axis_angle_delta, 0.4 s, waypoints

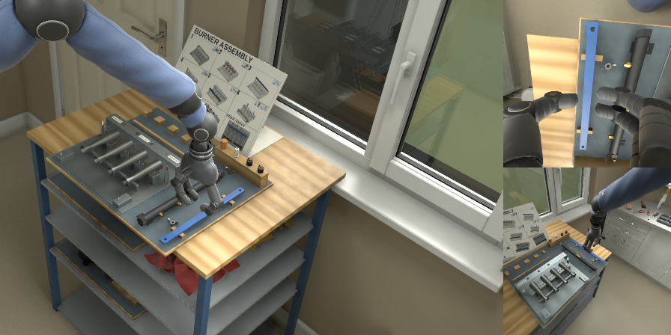R 173 -991 983, -1 -2 -100, 72 69 -2, 27, tips 0 -26 159, 15 24 160, -15 24 160. Base. Camera -1074 -880 2131, 77 -15 -62, -10 -99 12

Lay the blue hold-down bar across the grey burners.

position: 2.3 -2.2 -3.9; gripper: 2.8; thumb: 0.0 0.0 0.0; index: 0.0 0.0 0.0; middle: 0.0 0.0 0.0
base: 0.0 0.0 0.0
